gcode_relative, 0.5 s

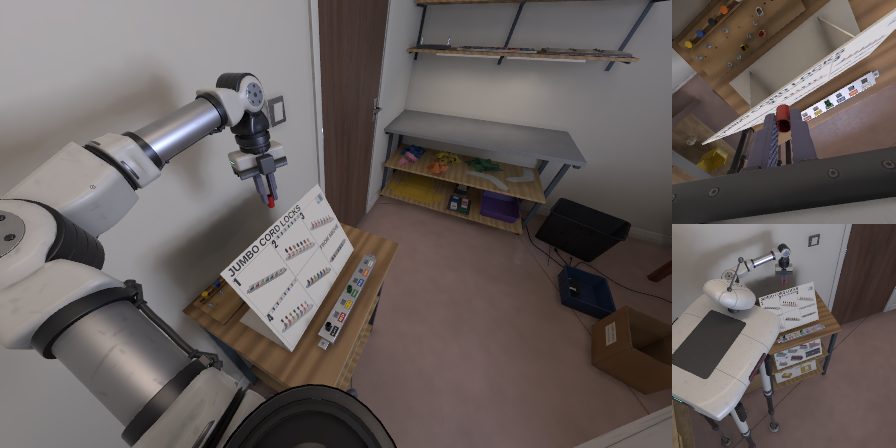R 742 22 355, -6 -3 -100, 43 -90 1, 15. Base. Camera 251 -21 676, 72 -19 -66, -25 -97 0

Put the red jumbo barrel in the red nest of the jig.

G91 G1 X-58.5 Y-47.3 Z-49.6 A-0.1 B-0.4 C-20.3 S0.0
